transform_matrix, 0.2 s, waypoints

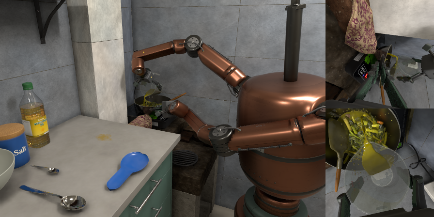R 378 -818 987, -52 -55 -65, 63 -76 14, 111. L 417 -609 895, 11 -94 -33, -5 -34 94, 9. Camera 886 718 1428, -33 -88 -35, -93 36 0
right matrix: 0.573 0.635 -0.518 0.378 0.345 -0.761 -0.550 -0.818 -0.743 0.136 -0.655 0.987; gripper: 0.111
left matrix: 0.993 -0.046 0.107 0.417 0.086 -0.336 -0.938 -0.609 0.079 0.941 -0.330 0.895; gripper: 0.009

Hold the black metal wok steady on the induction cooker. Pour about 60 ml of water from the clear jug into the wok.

right matrix: 0.533 0.665 -0.523 0.382 0.385 -0.741 -0.550 -0.822 -0.754 0.092 -0.651 0.988; gripper: 0.102
left matrix: 0.993 -0.049 0.110 0.418 0.087 -0.348 -0.934 -0.608 0.084 0.936 -0.341 0.894; gripper: 0.007
